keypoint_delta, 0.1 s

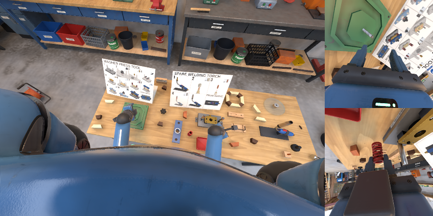R 424 823 220, 60 77 23, -35 0 94, 28. L -213 786 371, -2 77 64, -19 -63 75, 65. Base. Camera 923, 0 90 44, 100 0 0

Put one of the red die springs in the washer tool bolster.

R502455504489499528509499475 L500500500 B500500500
